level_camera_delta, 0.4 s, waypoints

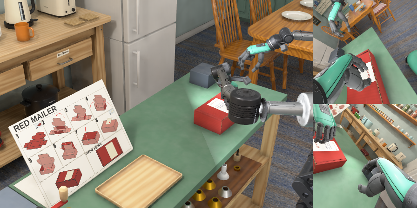R 439 826 1758, -25 97 2, -96 -26 8, 39, tips 15 20 124, 24 74 125, 6 74 125, -10 40 66, -21 39 59. L 322 885 1519, 2 100 -2, -48 -1 -88, 27, tips 16 -26 124, 21 -67 125, 4 -70 126, -12 -66 122, -27 -68 110. Base. Camera 1805, 1 50 86, 100 -1 0

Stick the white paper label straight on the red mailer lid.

R501488500500500500512t500494500i500506500m500506500r500500500l500500500 L452462456501479500525t499513500i500487500m500489499r500485500l500486500 B500500500
